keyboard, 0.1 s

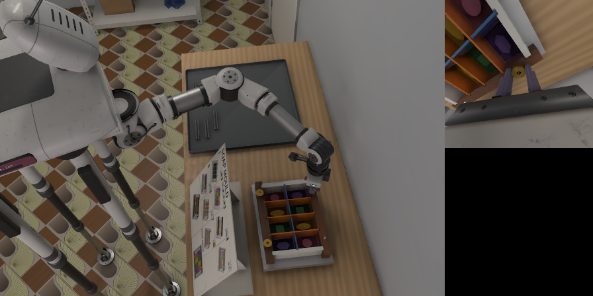R 233 1253 684, 2 100 0, 30 0 95, 27. Base. Camera 1336, -6 82 57, 100 7 0

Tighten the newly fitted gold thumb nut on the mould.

> z14
